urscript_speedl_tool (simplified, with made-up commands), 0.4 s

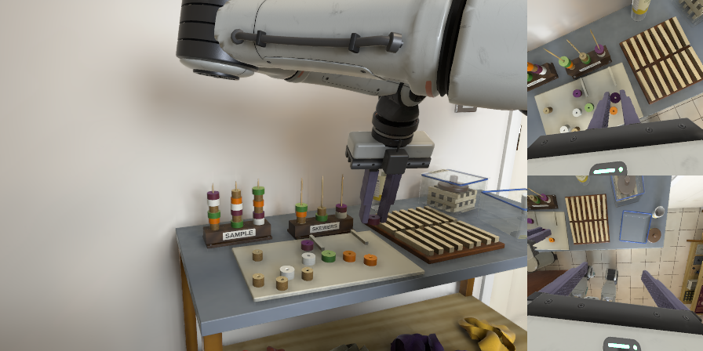R 520 44 651, 0 100 0, 99 0 14, 128. L 203 257 663, -2 94 34, 100 0 4, 23. Base. Camera 343, 0 26 96, 100 1 0

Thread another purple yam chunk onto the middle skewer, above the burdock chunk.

right: speedl(in_tool([0.000, 0.000, 0.000, 0.00, 0.00, 0.00]), a=5)
right: rq_move(0)
left: speedl(in_tool([0.194, -0.095, -0.058, 0.14, 0.01, -0.37]), a=5)
left: rq_move(228)
set_base([0.000, 0.000, 0.000])
